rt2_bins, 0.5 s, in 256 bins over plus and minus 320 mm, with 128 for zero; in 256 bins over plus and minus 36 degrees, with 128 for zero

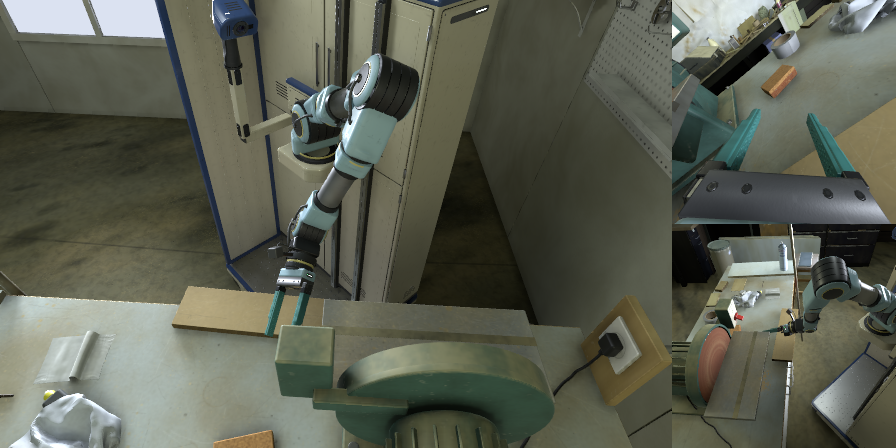R 526 -539 85, 50 -76 -42, -80 -23 -55, 68. Camera 918 -756 842, -52 49 -70, 67 74 2

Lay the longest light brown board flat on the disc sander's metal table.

0 122 141 131 116 68 93 50
